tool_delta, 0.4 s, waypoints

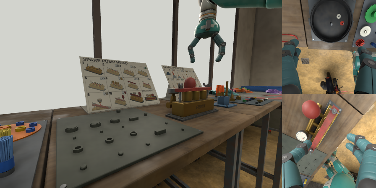R 268 -96 517, 1 100 0, 94 -1 -35, 78, tips 0 -48 145, 12 47 147, -12 47 147. L -577 -61 -107, 0 100 0, 82 0 57, 126, tips 0 75 145, 12 -74 147, -12 -74 147. Base. Head -34 6. Camera 131, 0 10 99, 100 0 0

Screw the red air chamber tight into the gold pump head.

R459532506500500500512t500494500i500506500m500507500 L501500500500500500500 B500500500
